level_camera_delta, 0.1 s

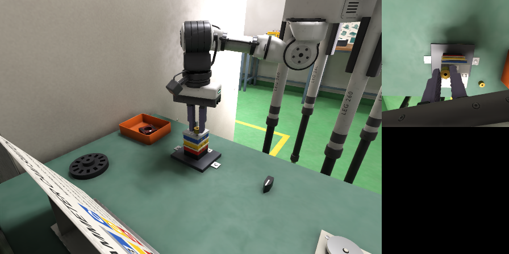R 13 271 507, 0 100 1, -92 0 40, 17. Base. Camera 390, -1 47 88, 100 1 0

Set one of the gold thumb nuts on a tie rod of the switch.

R500506500500500500483 B500500500
